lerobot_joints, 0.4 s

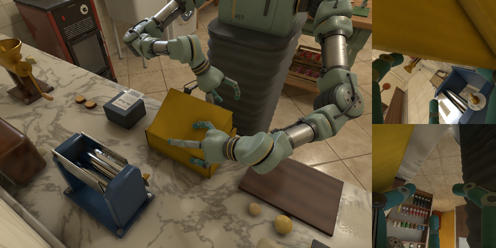R joints 62 25 -72 117 -122 89 55, 351 47 114, -21 53 -82, -98 -13 17, 65, tips 0 -40 147, 35 21 146, -36 21 147. L joints 59 28 -58 65 -85 79 71, 588 41 124, -3 -88 -47, 22 45 -86, 108, tips 0 63 147, 53 -30 147, -54 -31 146. Torso joints 456. Base. Camera 948 294 662, -57 -40 -72, -56 83 -3
{"right_j1.pos": 61.6, "right_j2.pos": 24.9, "right_j3.pos": -71.9, "right_j4.pos": 117.2, "right_j5.pos": -122.1, "right_j6.pos": 88.9, "right_j7.pos": 54.7, "right_grip.pos": 46, "right_thumb_x.pos": 0.0, "right_thumb_y.pos": -40.4, "right_thumb_z.pos": 147.4, "right_index_x.pos": 35.1, "right_index_y.pos": 20.5, "right_index_z.pos": 146.0, "right_middle_x.pos": -35.6, "right_middle_y.pos": 20.5, "right_middle_z.pos": 146.7, "left_j1.pos": 59.2, "left_j2.pos": 27.5, "left_j3.pos": -58.3, "left_j4.pos": 65.0, "left_j5.pos": -85.3, "left_j6.pos": 79.5, "left_j7.pos": 70.6, "left_grip.pos": 76, "left_thumb_x.pos": 0.0, "left_thumb_y.pos": 63.1, "left_thumb_z.pos": 146.6, "left_index_x.pos": 52.9, "left_index_y.pos": -30.0, "left_index_z.pos": 147.2, "left_middle_x.pos": -54.4, "left_middle_y.pos": -31.4, "left_middle_z.pos": 146.3, "t1.pos": 456.1, "forward.pos": 0.0, "left.pos": 0.0, "turn_left.pos": 0.0}

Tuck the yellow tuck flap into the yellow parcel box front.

{"right_j1.pos": 61.1, "right_j2.pos": 24.7, "right_j3.pos": -72.2, "right_j4.pos": 115.1, "right_j5.pos": -121.8, "right_j6.pos": 88.2, "right_j7.pos": 52.8, "right_grip.pos": 47, "right_thumb_x.pos": 0.0, "right_thumb_y.pos": -43.0, "right_thumb_z.pos": 147.1, "right_index_x.pos": 35.4, "right_index_y.pos": 20.5, "right_index_z.pos": 146.0, "right_middle_x.pos": -35.5, "right_middle_y.pos": 20.4, "right_middle_z.pos": 146.8, "left_j1.pos": 58.8, "left_j2.pos": 28.0, "left_j3.pos": -58.3, "left_j4.pos": 66.2, "left_j5.pos": -85.6, "left_j6.pos": 79.0, "left_j7.pos": 68.7, "left_grip.pos": 79, "left_thumb_x.pos": 0.0, "left_thumb_y.pos": 63.1, "left_thumb_z.pos": 146.6, "left_index_x.pos": 59.7, "left_index_y.pos": -26.9, "left_index_z.pos": 146.3, "left_middle_x.pos": -54.7, "left_middle_y.pos": -31.5, "left_middle_z.pos": 146.2, "t1.pos": 456.0, "forward.pos": 0.0, "left.pos": -0.1, "turn_left.pos": 0.0}
